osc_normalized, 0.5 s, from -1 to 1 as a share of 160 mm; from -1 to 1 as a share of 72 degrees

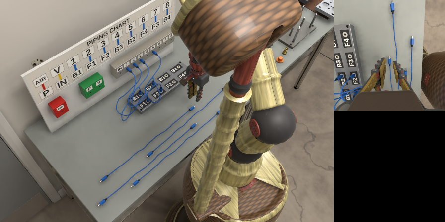R 425 -91 97, 0 -4 -100, -98 -21 1, 23. Base. Camera -272 497 1287, 48 -30 -83, -50 -87 2

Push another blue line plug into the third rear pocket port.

[-0.003, -0.001, -0.181, 0.000, 0.000, 0.000, 0.66, 0.000, 0.000, 0.000]
